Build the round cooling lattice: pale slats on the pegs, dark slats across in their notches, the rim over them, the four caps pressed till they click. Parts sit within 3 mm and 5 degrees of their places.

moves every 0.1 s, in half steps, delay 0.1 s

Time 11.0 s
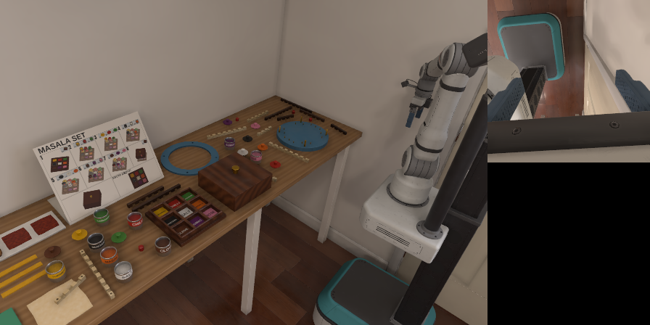C536 R698695609500600500566500575110e674595529

hold
B500500503
B500500510
B500500521
B500500534
R498500501 B500500547
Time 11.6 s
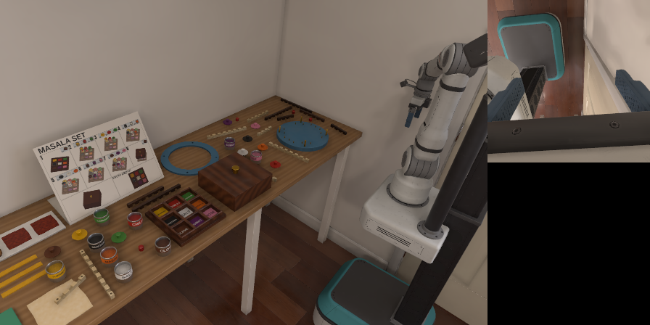C536 R695695610500600500564500577110e674595528

B500500560
B500500572
B500499582
R500500500 B500499594
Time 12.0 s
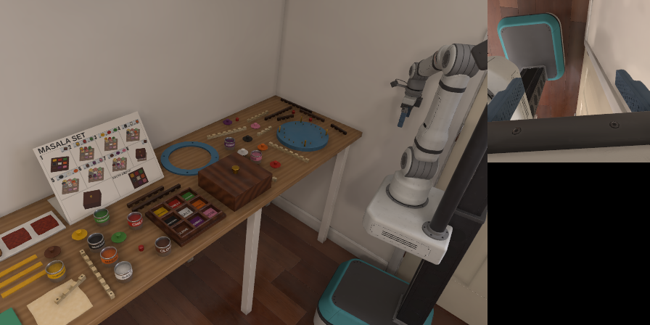C536 R684695610500600500553500585110e673595526

R497500499 B501499606
B501499613
R500500500500498500500 B500498617
B500498620
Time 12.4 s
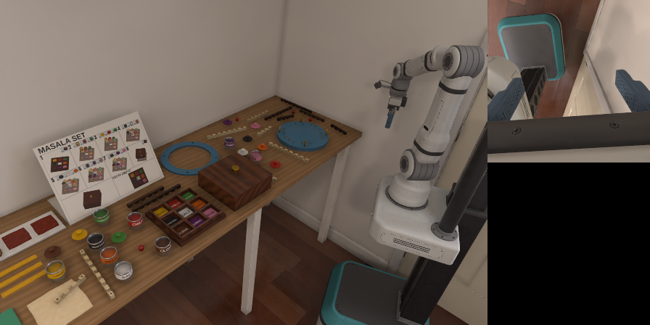C536 R665695607501600500534500594110e672595523

B501498622
B500497621
B500496621
B501497619
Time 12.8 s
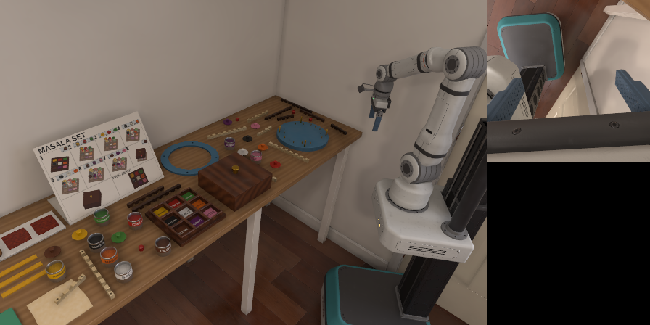C536 R645695600501600500510500600110e672595519

B501496614
B500494608
B502497599
B503497591
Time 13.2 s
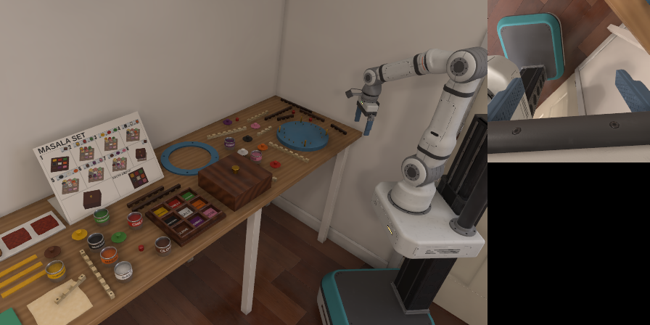C536 R629695588500600500487500599110e673595515

B500492572
B501494558
R500500500 B501496547
B500493534
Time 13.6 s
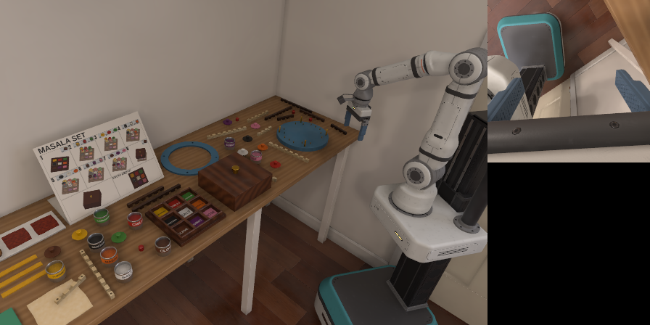C536 R619695578501600500473500596110e674595514

R506500508500502500500
hold
hold
hold
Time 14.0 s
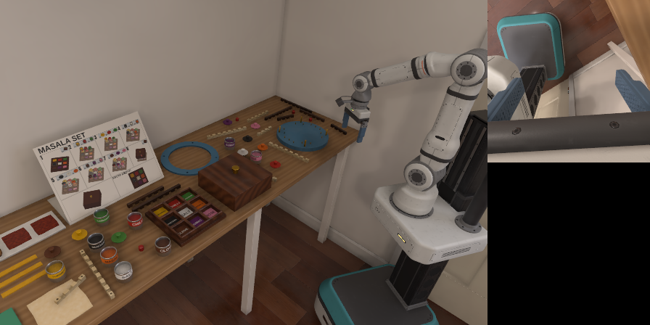C536 R619695577501600501472500596110e675595514

hold
hold
hold
hold
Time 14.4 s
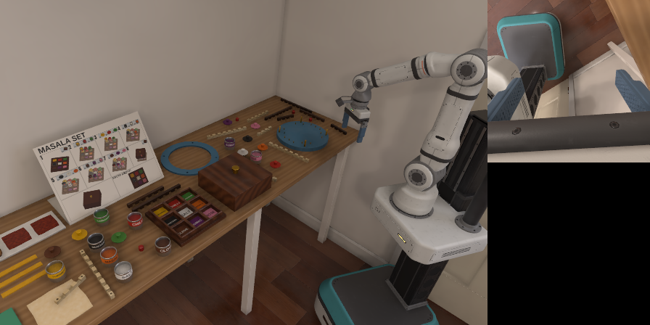C536 R619695577501600500472500596110e675595514

R501500502
hold
hold
B501500500
B505500501
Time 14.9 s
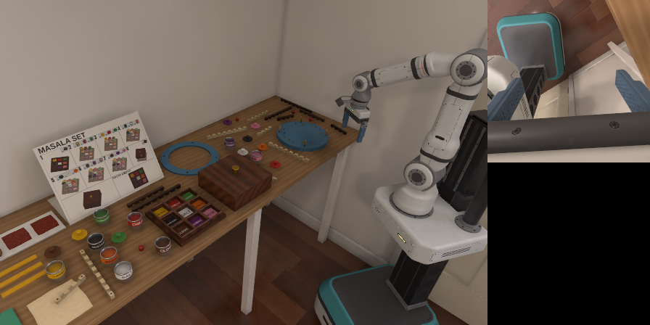C536 R619695577501600500472500596110e675595514

B511500502
B518500503
B524500505
B529500508
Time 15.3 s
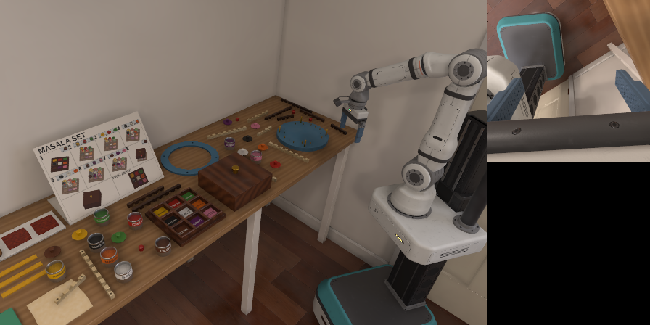C536 R614695576501600500472500596110e669595512

B533501511
B538501514
B543501517
B547502521
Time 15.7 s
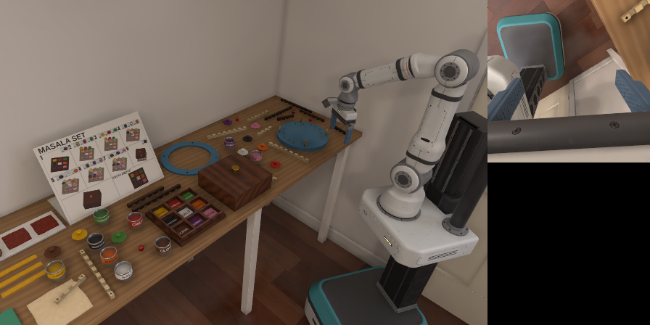C536 R601695572501600500472500596110e654595507

B550503524
R499500498 B553503524
B556504524
B558504524
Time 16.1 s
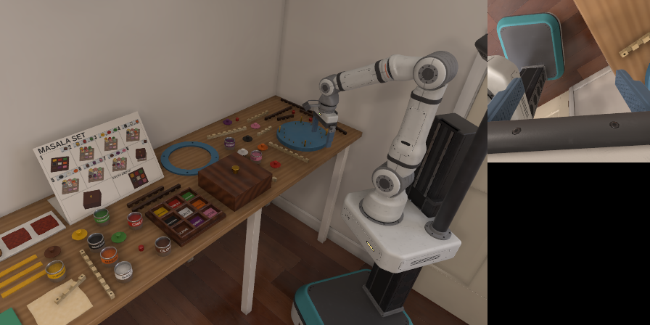C536 R579695564501600500469500595110e633595500

B559504522
B560504520
R500500500 B560505518
B559504516
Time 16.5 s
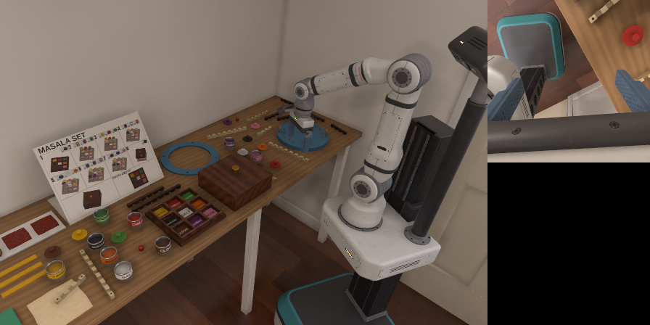C536 R553695552501600500465500594110e610595491

B558504513
B557504511
R500500500 B554504509
B551504506
